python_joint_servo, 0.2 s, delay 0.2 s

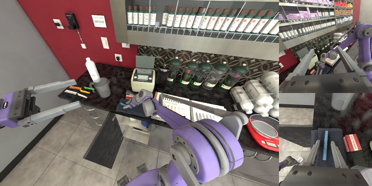R joints 11 3 122 37 61 117, 465 -153 951, 49 42 -76, 64 -77 0, 38. L joints 20 -18 74 86 109 75, 286 43 1368, 1 -100 -7, -99 -1 -12, 80. Torso joints 295. Camera 28 -38 1573, 59 -32 -74, -48 -88 0
right.servo_j([0.200, 0.045, 2.137, 0.650, 1.056, 2.037])
right.gripper.move(0.038)
left.servo_j([0.355, -0.315, 1.288, 1.499, 1.903, 1.302])
left.gripper.move(0.080)
torso.move(0.295)

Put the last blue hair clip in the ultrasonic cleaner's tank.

right.servo_j([0.201, 0.047, 2.136, 0.650, 1.056, 2.036])
right.gripper.move(0.009)
